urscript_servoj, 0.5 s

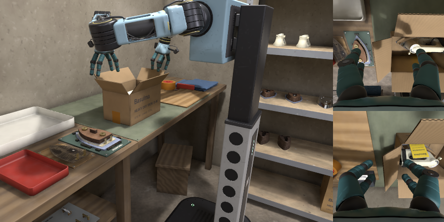R joints 88 51 -94 129 74 -84 -11, 401 -140 233, 20 1 -98, -1 100 0, 64, tips 18 -40 131, 19 40 131, -19 40 131, -19 -40 131. L joints 72 42 -69 97 78 -100 142, 494 185 251, 0 0 -100, 1 -100 0, 112, tips 19 66 131, 19 -66 131, -19 -66 131, -19 66 131. Torso joints 796. Base. Camera -309 1059 472, 45 -83 -33, -87 -49 3
servoj([1.5316, 0.8920, -1.6452, 2.2503, 1.2871, -1.4583, -0.1986]) # right
rq_move(109) # right
set_thumb([0.018, -0.040, 0.131]) # right
set_index([0.019, 0.040, 0.131]) # right
set_middle([-0.019, 0.040, 0.131]) # right
set_ring([-0.019, -0.040, 0.131]) # right
servoj([1.2619, 0.7417, -1.2064, 1.6979, 1.3606, -1.7475, 2.4737]) # left
rq_move(0) # left
set_thumb([0.019, 0.066, 0.131]) # left
set_index([0.019, -0.066, 0.131]) # left
set_middle([-0.019, -0.066, 0.131]) # left
set_ring([-0.019, 0.066, 0.131]) # left
set_torso([0.796])
set_base([0.000, 0.000, 0.0000])

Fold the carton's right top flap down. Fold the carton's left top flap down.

servoj([1.4968, 0.6989, -1.6751, 2.1627, 1.2354, -1.4527, -0.0836]) # right
set_middle([-0.019, 0.039, 0.131]) # right
servoj([1.1980, 0.6522, -1.2506, 1.6631, 1.2822, -1.6808, 2.5250]) # left
set_torso([0.797])
set_base([0.000, 0.000, -0.0001])
